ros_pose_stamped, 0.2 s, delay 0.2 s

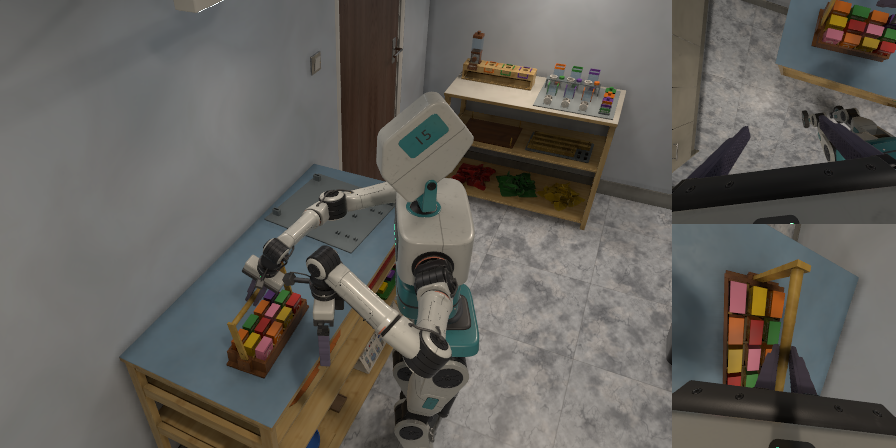R 596 75 184, 39 -14 -91, 86 -31 41, 18. L 330 400 377, 0 0 -100, 0 -100 0, 128. Base. Camera 230 1352 1481, 6 -79 -61, -100 -5 -2
right_pose: {position: {x: 0.5960, y: 0.0750, z: 0.1842}, orientation: {x: 0.800, y: 0.562, z: 0.122, w: 0.174}}
right_gripper: {position: 0.0180}
left_pose: {position: {x: 0.3297, y: 0.3998, z: 0.3767}, orientation: {x: 1.000, y: 0.000, z: 0.000, w: 0.001}}
left_gripper: {position: 0.1280}
base: {forward: 0.0000, left: 0.0000, turn_left: 0.000}

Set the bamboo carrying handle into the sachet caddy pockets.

right_pose: {position: {x: 0.5853, y: 0.0788, z: 0.1796}, orientation: {x: 0.791, y: 0.556, z: 0.145, w: 0.209}}
right_gripper: {position: 0.0102}
left_pose: {position: {x: 0.3296, y: 0.3996, z: 0.3768}, orientation: {x: 1.000, y: 0.000, z: 0.000, w: 0.000}}
